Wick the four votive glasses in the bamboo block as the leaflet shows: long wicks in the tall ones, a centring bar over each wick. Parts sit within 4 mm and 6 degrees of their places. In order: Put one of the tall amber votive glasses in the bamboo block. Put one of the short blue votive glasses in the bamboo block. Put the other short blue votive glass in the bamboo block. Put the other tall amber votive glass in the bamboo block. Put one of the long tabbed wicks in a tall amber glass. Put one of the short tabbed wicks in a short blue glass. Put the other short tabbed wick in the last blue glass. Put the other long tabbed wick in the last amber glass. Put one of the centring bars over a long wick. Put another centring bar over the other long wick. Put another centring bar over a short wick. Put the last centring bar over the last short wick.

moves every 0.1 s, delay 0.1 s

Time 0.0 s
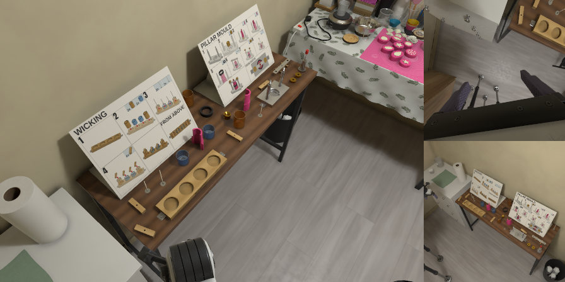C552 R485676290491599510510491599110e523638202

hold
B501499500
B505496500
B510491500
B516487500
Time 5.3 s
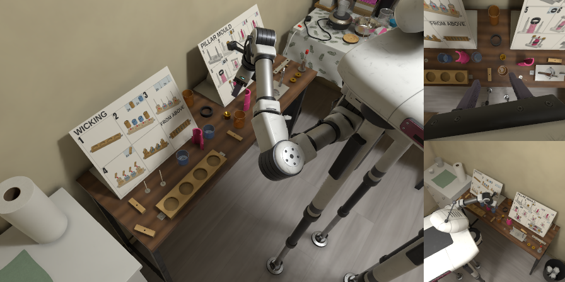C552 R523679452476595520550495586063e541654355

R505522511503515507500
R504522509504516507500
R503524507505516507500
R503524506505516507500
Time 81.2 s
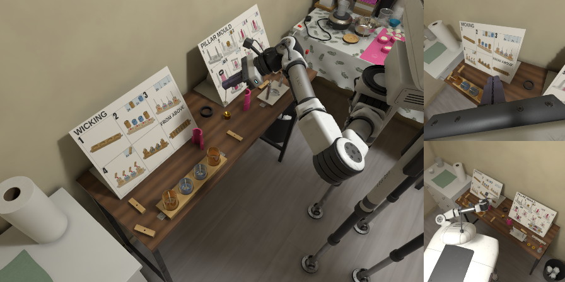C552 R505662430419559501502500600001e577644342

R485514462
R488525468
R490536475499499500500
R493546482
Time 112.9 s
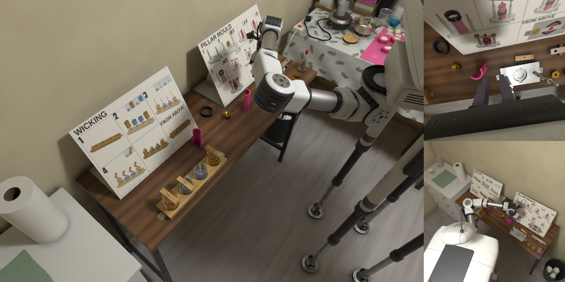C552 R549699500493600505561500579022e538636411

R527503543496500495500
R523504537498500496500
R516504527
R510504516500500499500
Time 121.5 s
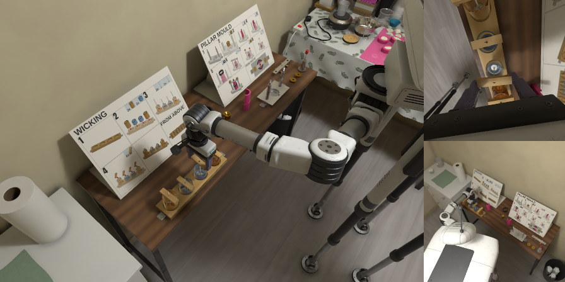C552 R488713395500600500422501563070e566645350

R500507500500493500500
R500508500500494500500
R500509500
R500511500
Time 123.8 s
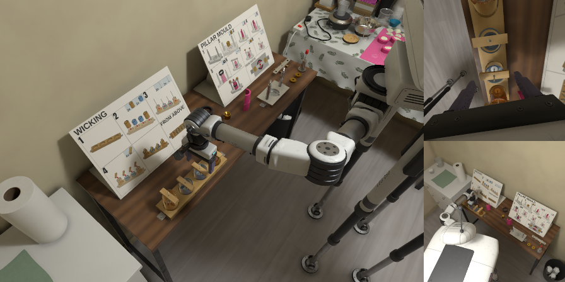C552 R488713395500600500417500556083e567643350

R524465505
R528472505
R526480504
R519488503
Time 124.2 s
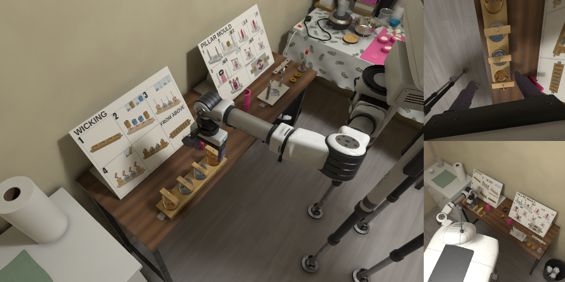C552 R499699397500600499417500556083e575635346

R510494502
R504499501
hold
hold
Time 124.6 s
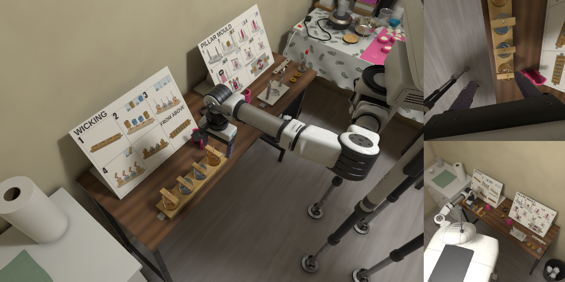C552 R503697397500600500417500556083e577634346

R500500500
hold
hold
hold
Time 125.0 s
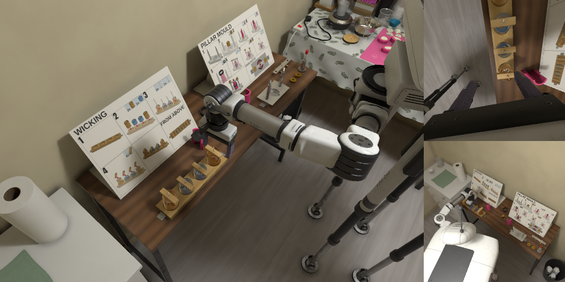C552 R503697397500600500417500556083e577634346

hold
hold
hold
hold
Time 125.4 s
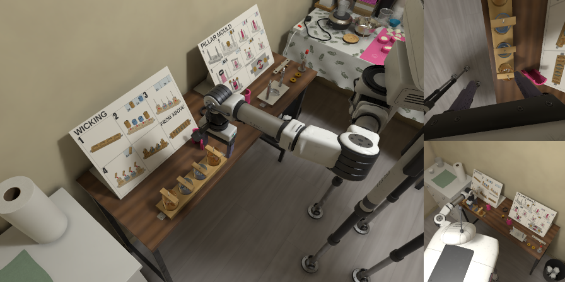C552 R503697397500600500417500556083e577634346

done
